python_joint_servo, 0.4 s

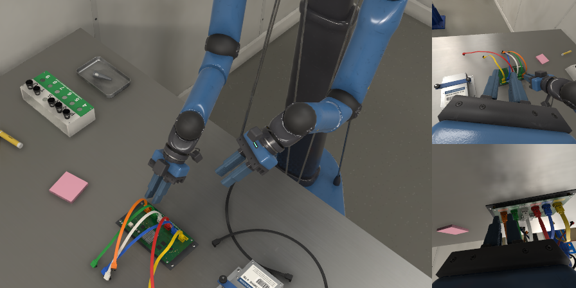R joints -17 16 82 -18 -65 29, 650 -107 53, 60 -11 -80, 17 99 0, 16. L joints -3 15 115 25 -81 156, 630 92 269, 68 -46 -58, -56 -83 0, 25. Torso joints 747. Camera 1510 569 1589, -55 -32 -77, -54 84 4
right.servo_j([-0.296, 0.283, 1.431, -0.310, -1.135, 0.515])
right.gripper.move(0.016)
left.servo_j([-0.054, 0.270, 2.004, 0.438, -1.408, 2.731])
left.gripper.move(0.025)
torso.move(0.747)

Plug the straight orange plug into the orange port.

right.servo_j([-0.364, 0.160, 1.795, -0.324, -1.384, 0.503])
right.gripper.move(0.040)
